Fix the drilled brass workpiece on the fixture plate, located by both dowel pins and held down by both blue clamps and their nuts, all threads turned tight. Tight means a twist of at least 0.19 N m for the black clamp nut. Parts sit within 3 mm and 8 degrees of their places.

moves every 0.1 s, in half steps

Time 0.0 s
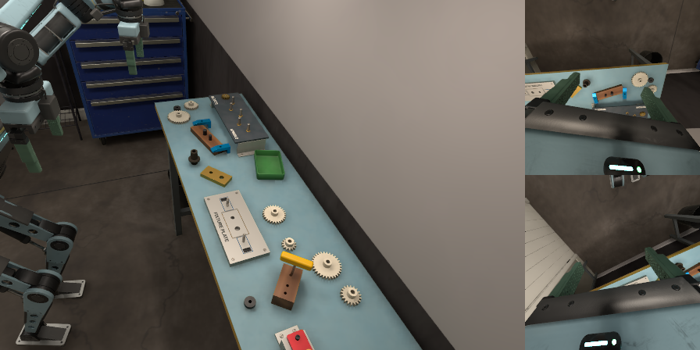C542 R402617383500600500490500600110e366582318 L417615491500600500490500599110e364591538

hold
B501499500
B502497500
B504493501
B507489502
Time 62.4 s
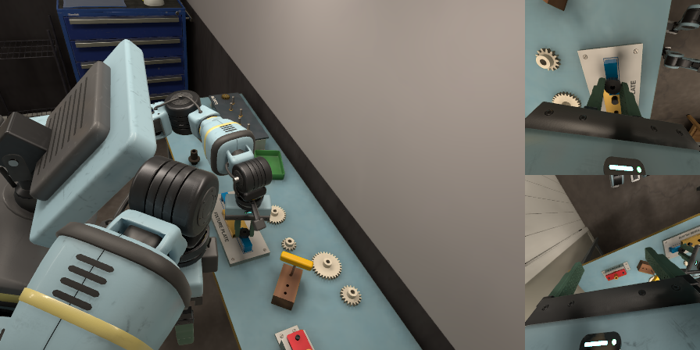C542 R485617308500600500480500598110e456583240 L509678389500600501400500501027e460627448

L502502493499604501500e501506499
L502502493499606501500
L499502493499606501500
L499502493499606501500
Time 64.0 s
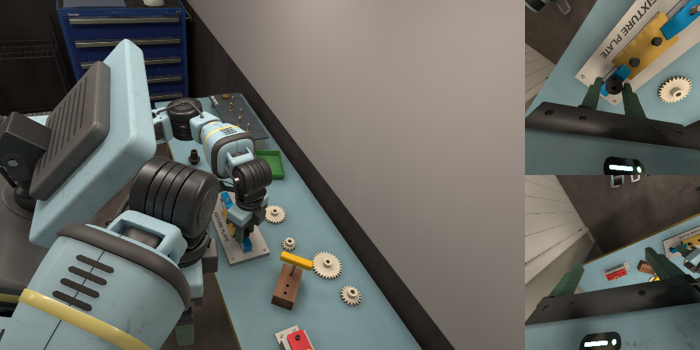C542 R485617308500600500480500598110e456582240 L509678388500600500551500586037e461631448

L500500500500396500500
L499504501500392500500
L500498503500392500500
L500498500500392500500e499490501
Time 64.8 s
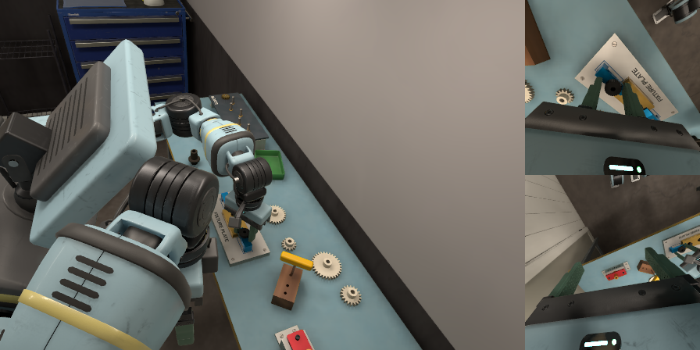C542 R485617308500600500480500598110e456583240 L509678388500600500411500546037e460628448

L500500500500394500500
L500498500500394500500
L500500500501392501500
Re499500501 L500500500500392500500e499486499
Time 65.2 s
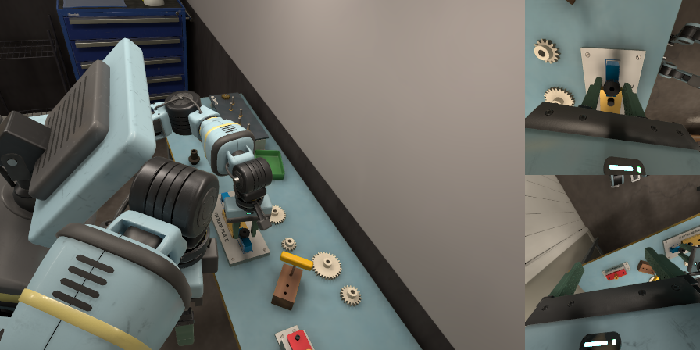C542 R485617308500600500480500598110e456582240 L509678388500600500406500466037e460626448

L500500500500392500500
L500500500500392500500
L500500500500392500500
L500500500500392500500e499488499
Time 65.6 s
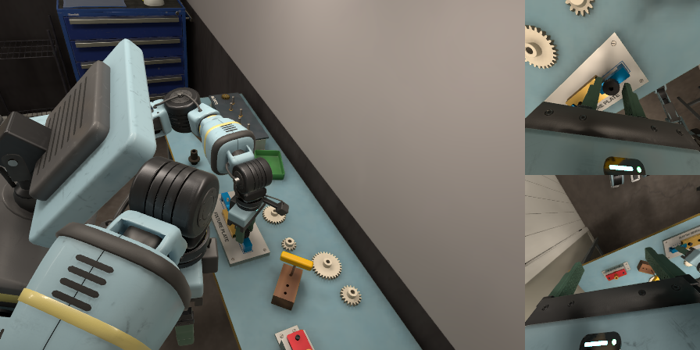C542 R485617308500600500480500598110e456582240 L509678388500600500461500408037e460624448

L500500500500392500500
L500500500501392501500
L500500500501392501500e497486497
L500498500501392499500
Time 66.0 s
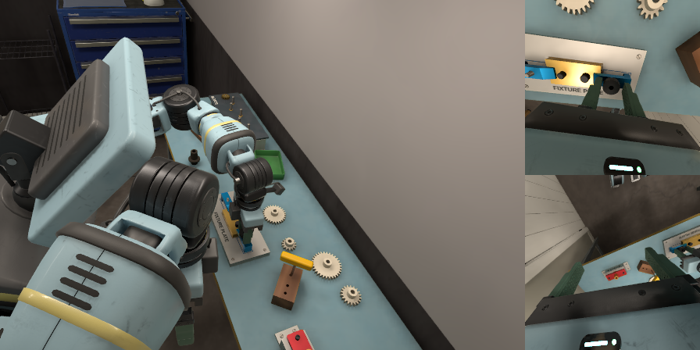C542 R485617308500600500480500598110e456582240 L509678388500600500541500409037e459621447

L500500500501394499500
L500500500500394500500
L500500500500392500500e496484498
L500500500500392500500
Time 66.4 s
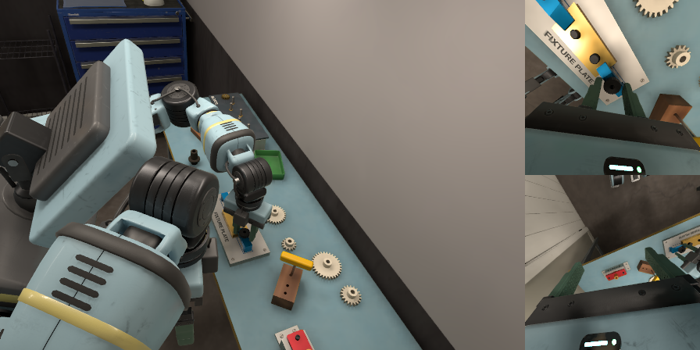C542 R485617308500600500480500598110e456582240 L509678388500600500595500468037e459618447

L500500500500392500500
L500500500500400500500
L500498500500438500500
hold
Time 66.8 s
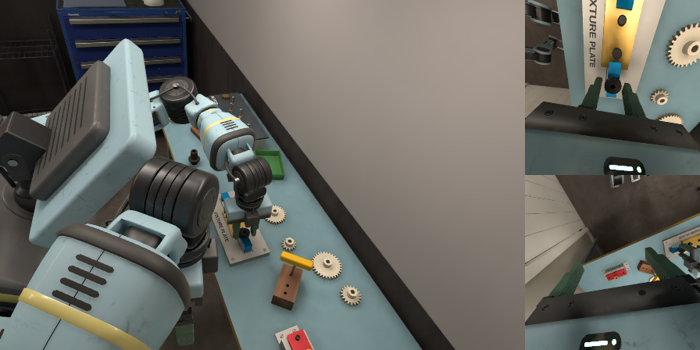C542 R485617308500600500480500598110e456582240 L509678388501600500594499534037e458616446

hold
L500502500500500500485
hold
hold
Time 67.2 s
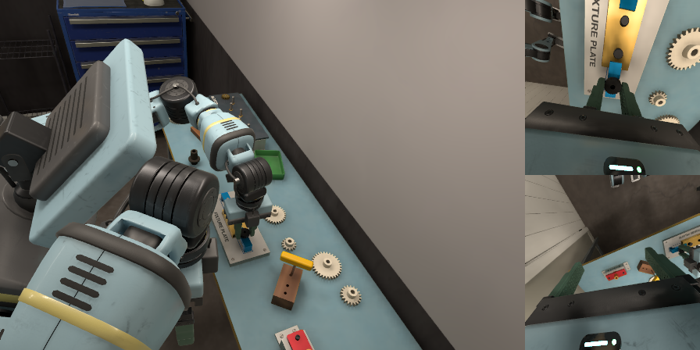C542 R485617308500600500480500598110e456582240 L509678388501600500594499535027e458616446

hold
hold
L500500500500500500494
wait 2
L500500500500546500500e500500500
L500500500500592500500
L500500500500606500500
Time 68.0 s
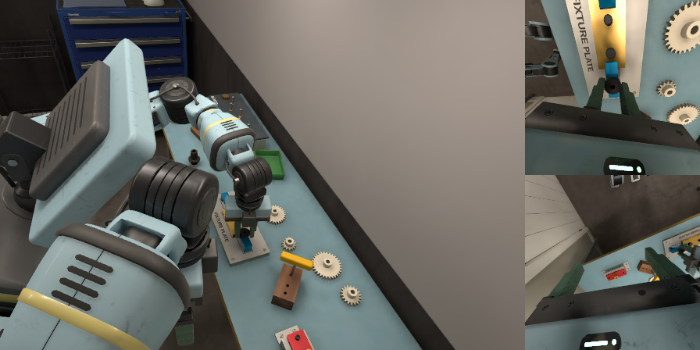C542 R485617308500600500480500598110e456582240 L509678388500600500600500502027e458616446

L500500500500606500500
L500500500500608500500
L501500499500608500500
L503500500500608500500e503510500
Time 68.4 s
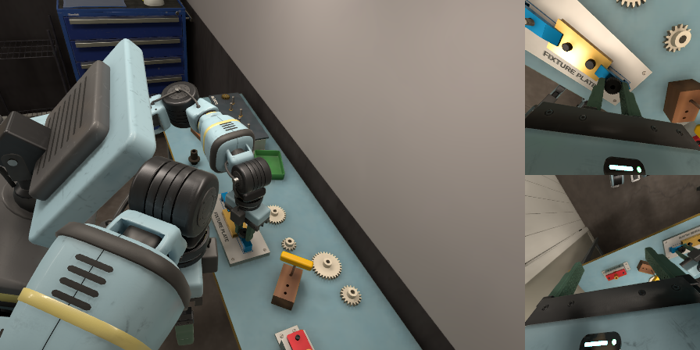C542 R485617308500600500480500598110e456582240 L508678389500600500570500428027e459620447

L503500500500608500500
L504500499500608500500
L503500497500608500500
L504500496499608499500e503504497
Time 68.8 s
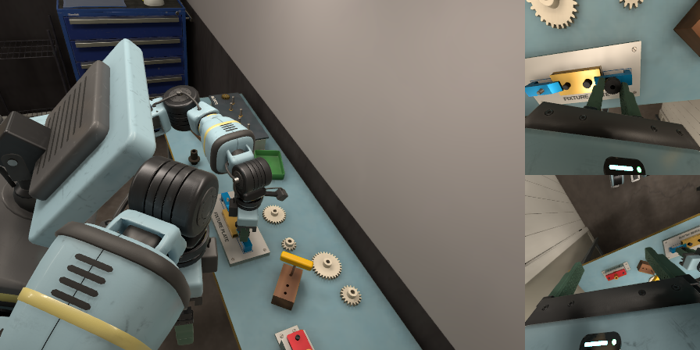C542 R485617308500600500480500598110e456582240 L508678389500600501505501400027e460623448

L504500496497608500500
L504500496497608500500
L503500494499608499500
L503500494499608499500
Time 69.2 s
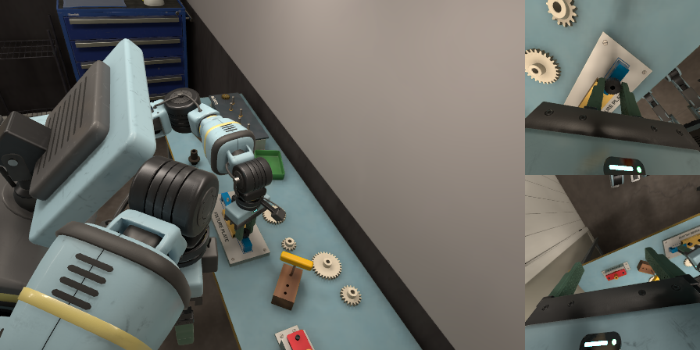C542 R485617308500600500480500598110e456582240 L509678389500600501423501436027e460625448

L503500494497608500500
L502500493497608500500e501504499
L502500493497608500500
L502500493499610501500
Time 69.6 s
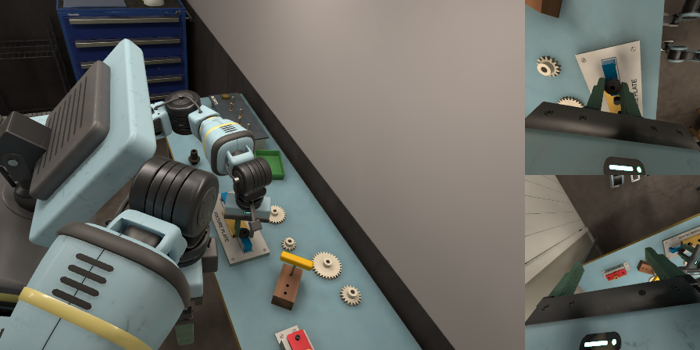C542 R485617308500600500480500598110e456582240 L509678389500600501401500512027e460627448

L500500494499610501500
L500500494497608500500
L500500494499608501500
L500500494499608501500e500502500
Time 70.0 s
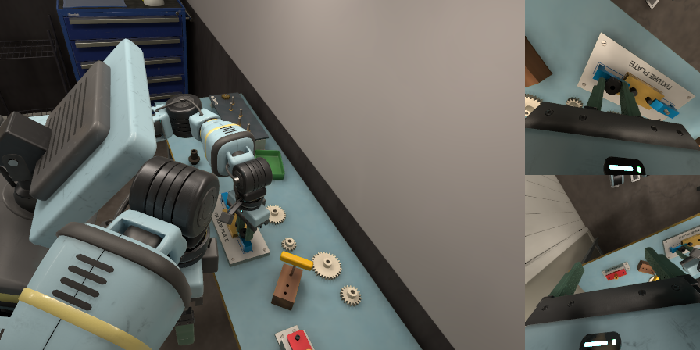C542 R485617308500600500480500598110e456582240 L509678389500600501442499581027e460629448

L500500494499608501500
L500500494499608501500
L500500494497608500500
L499500496497610500500
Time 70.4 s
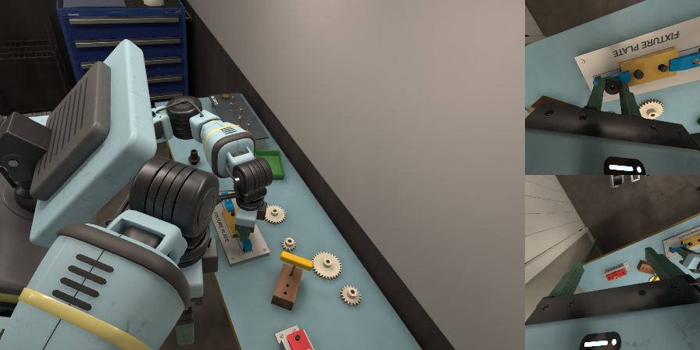C542 R485617308500600500480500598110e456582240 L509678389500600501520499598027e461630448

L499500496499600501510
L499500496499562501500
L500500497500522500500
hold
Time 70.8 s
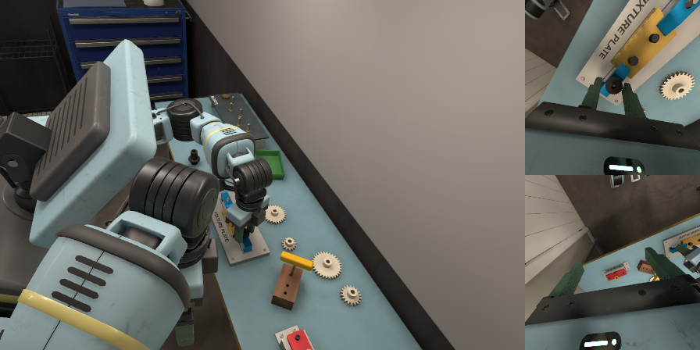C542 R485617308500600500480500598110e456582240 L509678388500600500563500577037e461632448

L500500500500492500500
L500500500500454500500e497492503
L500500500500412500500
L500498500500394500500
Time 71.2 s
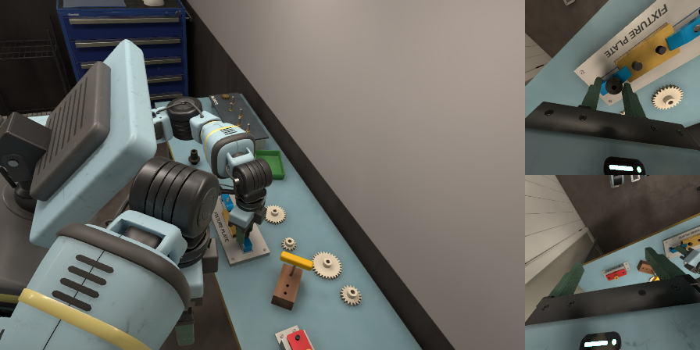C542 R485617308500600500480500598110e456582240 L509678388500600501534499594037e461631448

L500500500500392500500
L500500500500394500500e497492503
L500500500500394500500
L500500500500392500500
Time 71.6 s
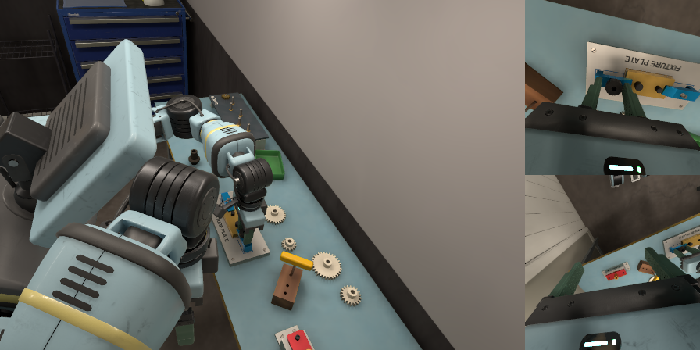C542 R485617308500600500480500598110e456582240 L509678388500600500455500589037e461629448

L500500500500392500500e497492503
L500500500500392500500
L500500500500392500500
L500500500500392500500e496486498
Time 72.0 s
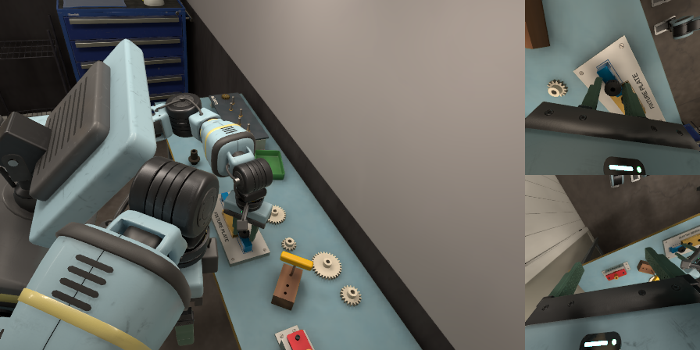C542 R485617308500600500480500598110e456582240 L509678388500600500404500527037e460628448

L501500501501392499500
L500500500501392499500
L500500500500392500500
L499500501500392500500
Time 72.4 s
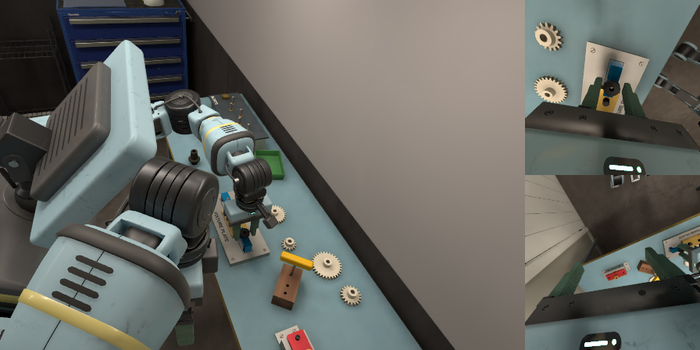C542 R485617308500600500480500598110e456583240 L509678388500600500415500448037e460625448

L500500500500392500500
L500500500500392500500
L500500500500392500500e497486500
L500500500500392500500
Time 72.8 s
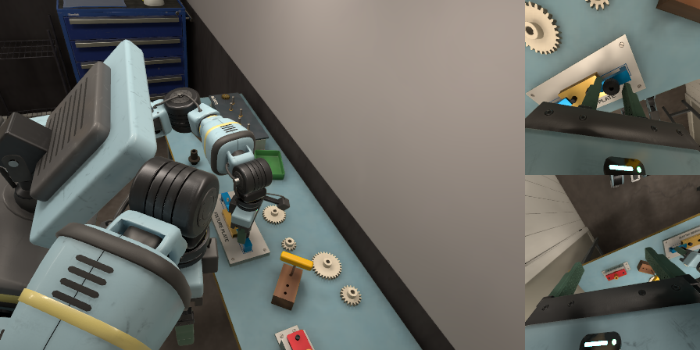C542 R485617308500600500480500598110e456582240 L509678388500600500481500402037e460623448

L500500500500394500500
L500502500501392501500
L500500500500392500500e497484497
L500500500500392500500
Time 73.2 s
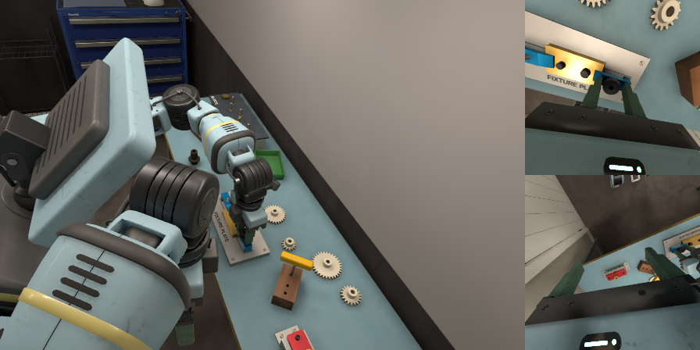C542 R485617308500600500480500598110e456582240 L509679388500600500558500419037e459621447

L499498501500392500500
L500498500500392500500
L500500500501392501500
L500500500501392501500e497482494
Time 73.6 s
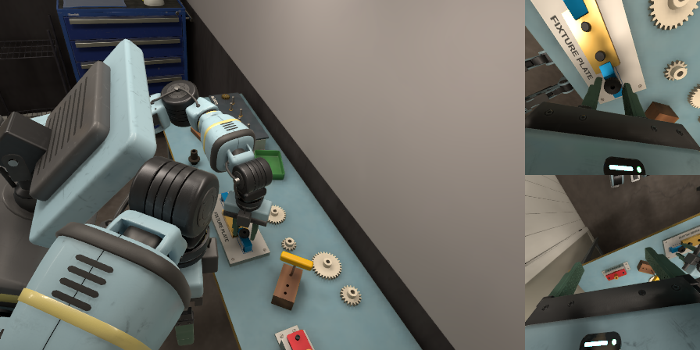C542 R485617308500600500480500598110e456582240 L509678388500600500599500488037e459618447

L500500500500400500500
L500500500500438500500
L500500500500478500500
hold
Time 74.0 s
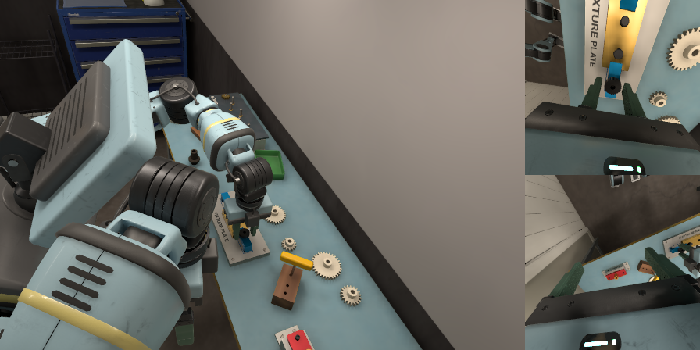C542 R485617308500600500480500598110e456582240 L509678388500600500593500536037e458616446

L500502500500500500485
hold
L500500500
hold
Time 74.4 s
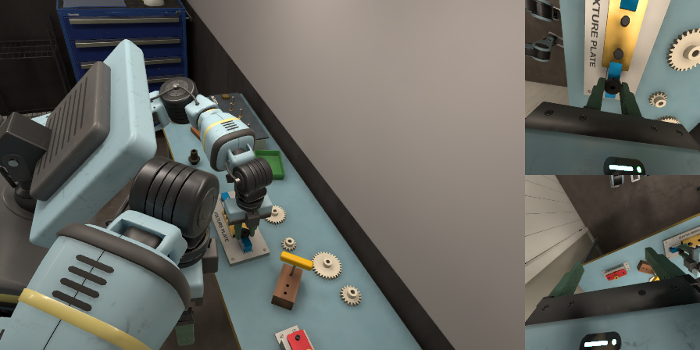C542 R485617308500600500480500598110e456582240 L509678388500600500593500536027e458616446

hold
L499500499500502500493
L499500499500502500504
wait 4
L499500499500544500500
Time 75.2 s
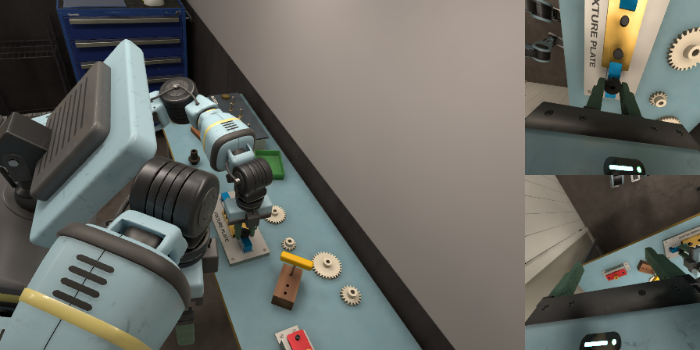C542 R485617308500600500480500598110e456582240 L509678388500600500594500535027e458616446

L499500499500590500500
L500500500500608500500e501512504
L500500500500610500500
L501500499500608500500
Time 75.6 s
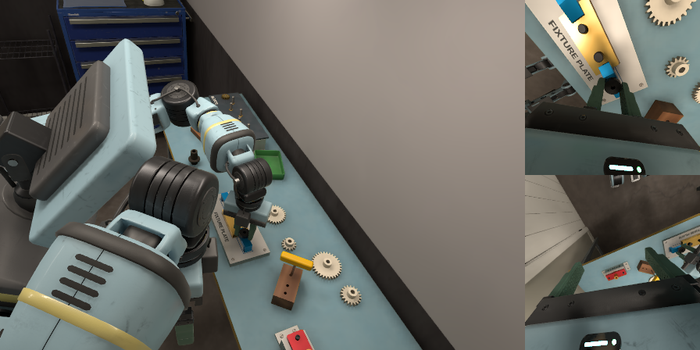C542 R485617308500600500480500598110e456582240 L509679388500600500592500462027e459619447

L501500499500606500500
L501500499497608500500
L501500499499610501500e500508503
L503500497500608500500
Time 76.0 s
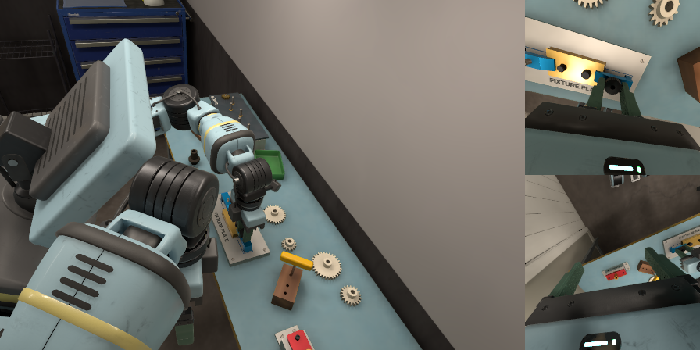C542 R485617308500600500480500598110e456582240 L508679389499600501535501406027e459622447

L503500497499608499500
L504500496499608499500
L504500496497608500500
L504500496497608500500e500508503
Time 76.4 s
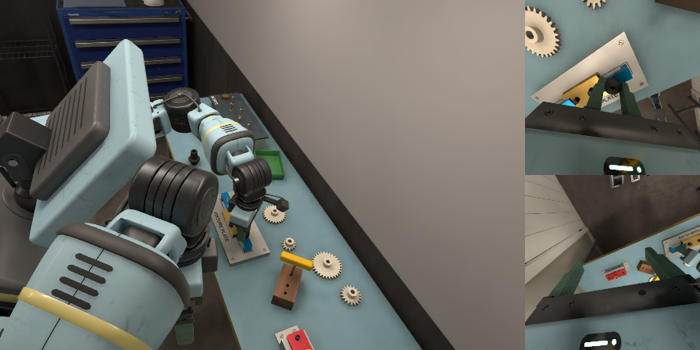C542 R485617308500600500480500598110e456582240 L508679389499600501455501410027e460625448

L503500494497608500500
L503500494497608500500
L502500493497608500500
L502500493497608500500
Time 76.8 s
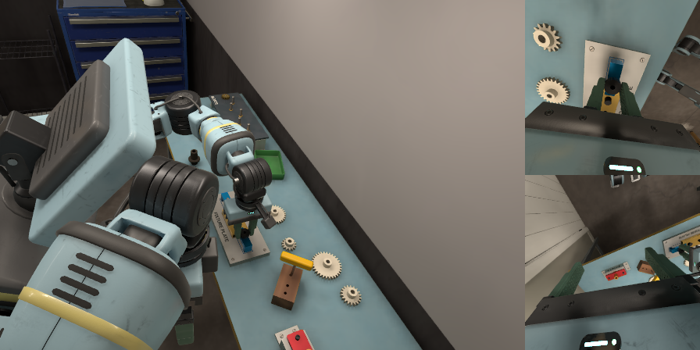C542 R485617308500600500480500598110e456582240 L509679389500600501404500471027e460627448

L502500493497608500500e503506500
L502500493497608500500
L500500492499610501500
L500500492499610501500
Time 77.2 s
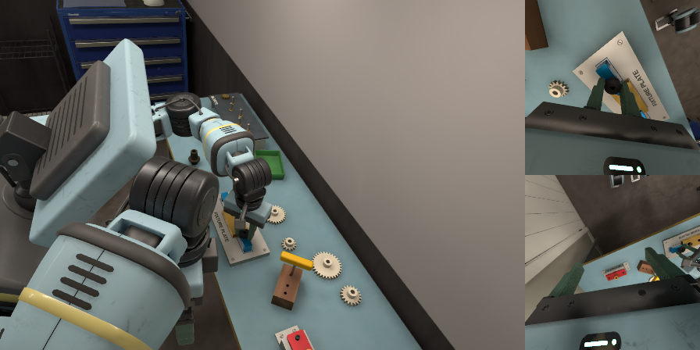C542 R485617308500600500480500598110e456582240 L509679389501600501414500551027e460628448

L499500493499608501500
L499500493499608501500e501504499
L499500493499610501500
L497500494499608501500
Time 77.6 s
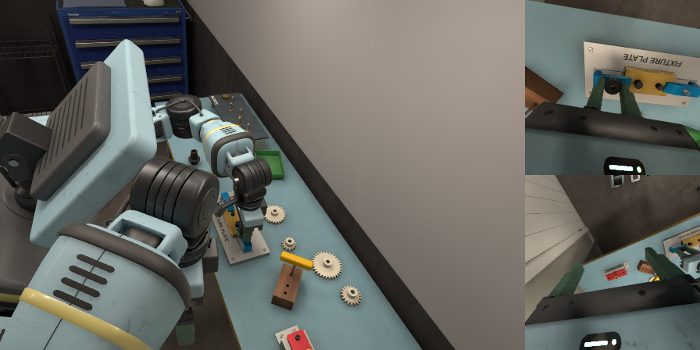C542 R485617308500600500480500598110e456582240 L509679389501600501479500598027e460630448

L497500494499608501500
L497500494499608501500e500502500
L499500496499600501510
L499498496499562501500
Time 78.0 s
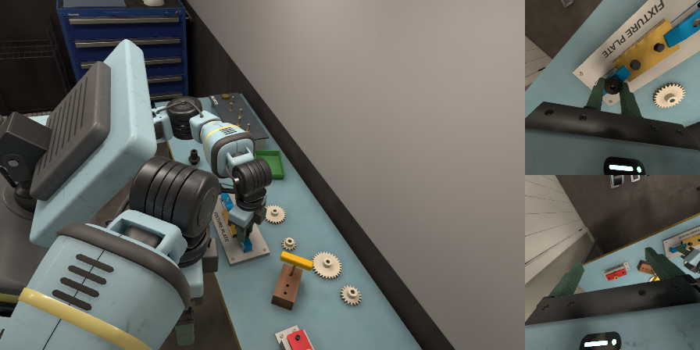C542 R485617308500600500480500598110e456582240 L509679389501600500555500583033e461631448

L499500499500522500500
L500500500
L500500500500492500500
L500500500500454500500
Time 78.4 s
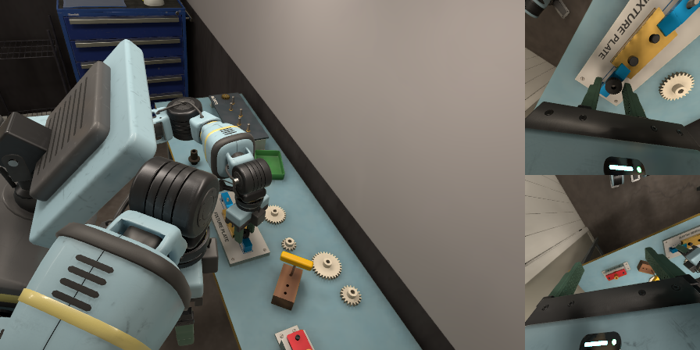C542 R485617308500600500480500598110e456582240 L509679388501600500561500579037e461631448

L500500500500414500500
L500500500500396500500
L500500500499392501500e499490501
L500500500499392501500
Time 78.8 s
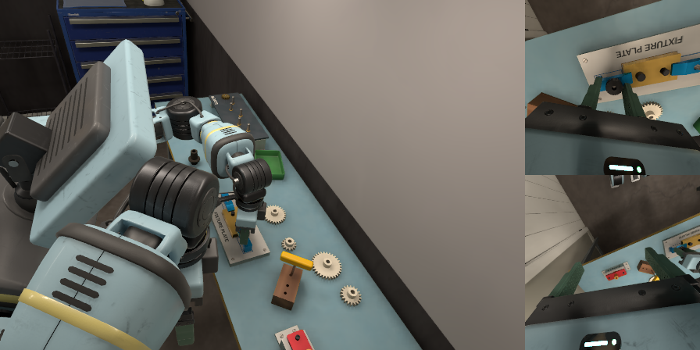C542 R485617308500600500480500598110e456583240 L509679388500600500494500600037e461630448

L500498503501392501500
L500498500500392500500
L500500500500392500500
L500500500500392500500
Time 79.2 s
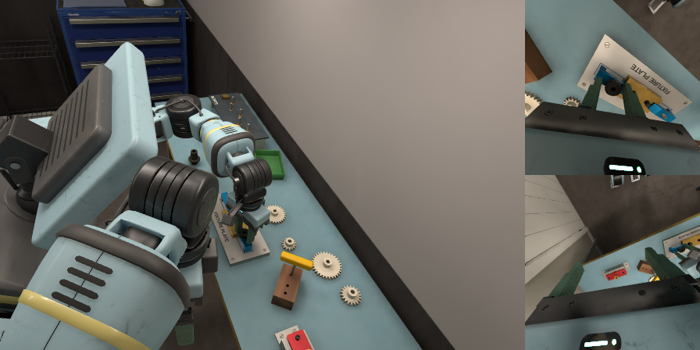C542 R485617308500600500480500598110e456583241 L509679388500600500422500563037e460629448

L500500500500392500500e500486497
L500500500500392500500
L500500500500392500500
L499504501501392501500
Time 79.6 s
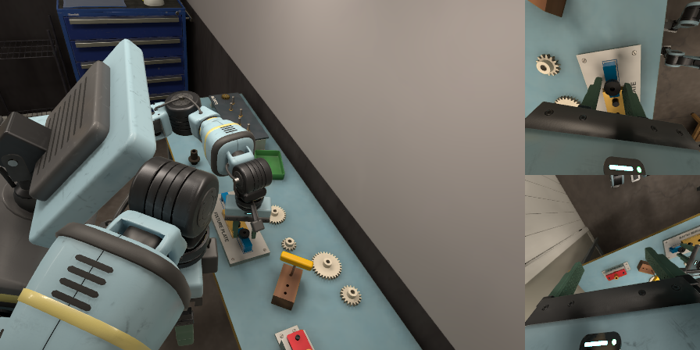C542 R485617308500600500480500598110e456582240 L509679388500600500401500486037e460627448

L500498500500392500500
L500498500500392500500
L500500500500392500500e497486500
L500500500500392500500
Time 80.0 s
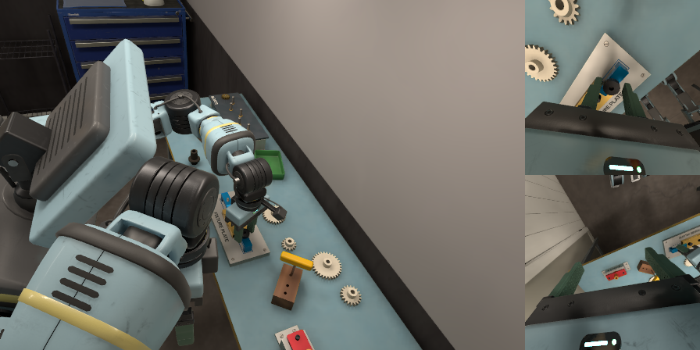C542 R485617308500600500480500598110e456582240 L509679388500600500443500418037e460625448

L500500500501392501500
L500502500501392501500
L500500500501392499500e497482497
L500498500501392499500
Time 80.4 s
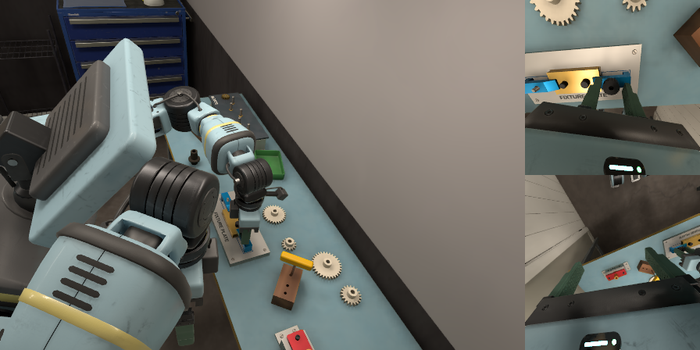C542 R485617308500600500480500598110e456582240 L509679388500600500522500402037e459622447

L500498500500392500500
L500500500500394500500
L500500500500392500500
L500500500500392500500
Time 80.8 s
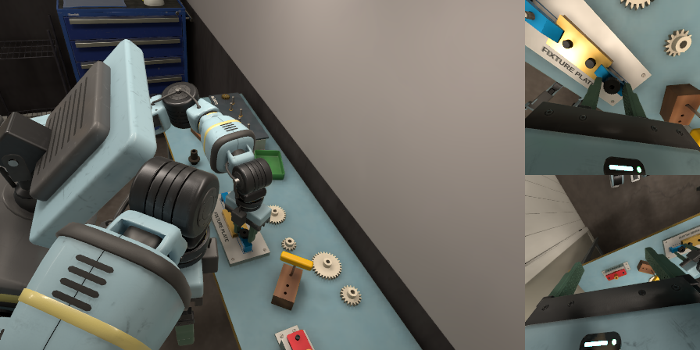C542 R485617308500600500480500598110e456582240 L509678388500600500586500450037e459620447

L500500500500392500500e497480494
L500500500500392500500
L500498500500400500500
L500500500501438501500
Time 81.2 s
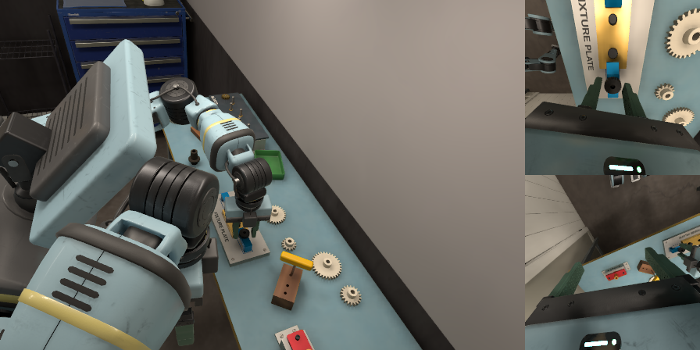C542 R485617308500600500480500598110e456582240 L509678388500600500596500527037e458616446

hold
L500500500500498500500
L500500500500500500484
hold
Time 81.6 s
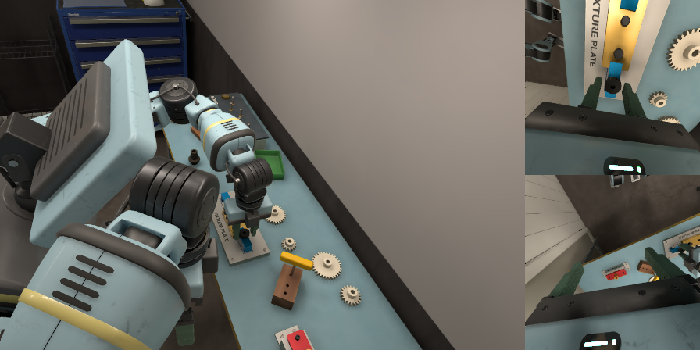C542 R485617308500600500480500598110e456582240 L509678388500600500593500536036e458616446

hold
hold
hold
L500500500500500500494
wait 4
L500500500500546500500
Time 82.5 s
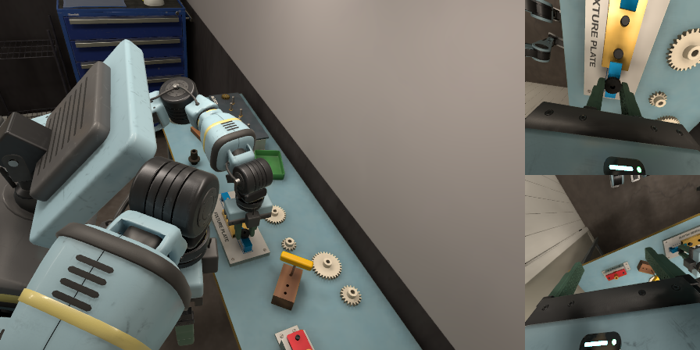C542 R485617308500600500480500598110e456582240 L509678388500600501595500532027e459616446

L500500500499592501500
L500500500499606501500
L500500500497608500500
L500500500499608499500e500510506
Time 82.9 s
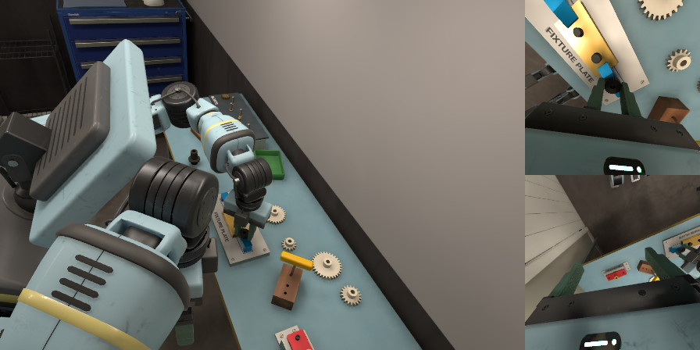C542 R485617308500600500480500598110e456582240 L509678388500600500588500453027e459620447

L501500499500608500500
L503500500500608500500
L504500499499608499500
L504500499499608499500
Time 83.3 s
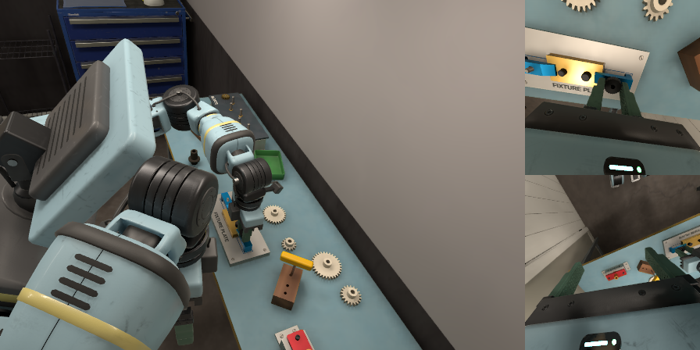C542 R485617308500600500480500598110e456582240 L508678389500600501526501403027e459622447

L503500497499608499500e500508503
L504500496497608500500
L504500496497604500500
L504500496499578499500
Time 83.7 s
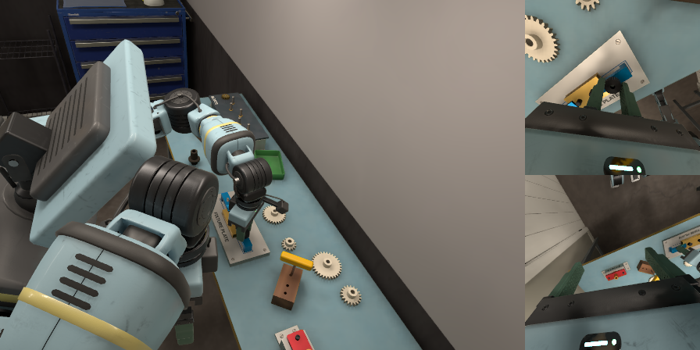C542 R485617308500600500480500598110e456583240 L508679389499600501451501413027e460625448

L503500494499552499500
L504500493499538499500
L504500493497536500500e499500501
L504500493497536500500e499500501
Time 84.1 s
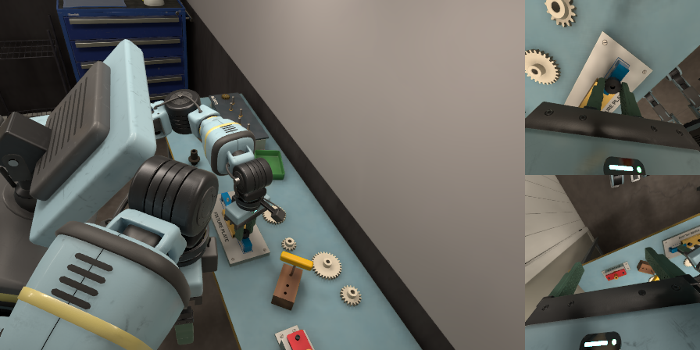C542 R485617308500600500480500598110e456582240 L509679389499600501427500432027e460625448

L503500494499540499500
L502500493499566499500
L502500496497594500500
L502500496497606500500e501508501
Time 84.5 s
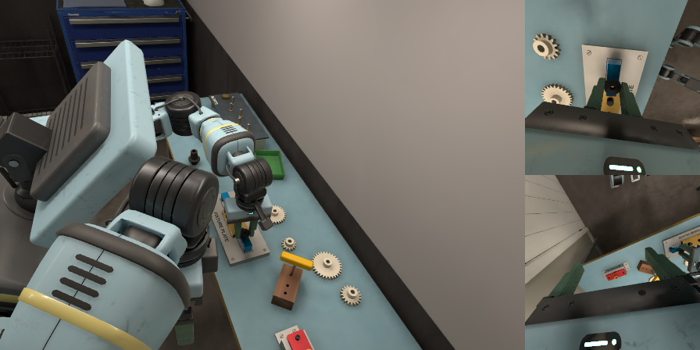C542 R485617308500600500480500598110e456583240 L509679389500600501402500482027e460627448

L502500496497608500500
L502500496497608500500
L502500496497608500500
L502500496499608499500e501500499
